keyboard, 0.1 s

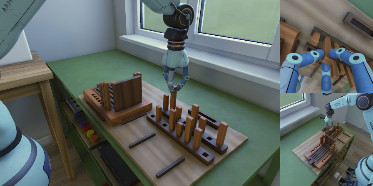R 121 313 619, 1 100 0, 58 -1 -81, 13, tips 0 -14 146, 13 7 146, -14 7 146. Base. Camera 466, -1 47 88, 100 2 0

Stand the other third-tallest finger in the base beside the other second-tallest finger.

> d8 r10 w10 k1 x13
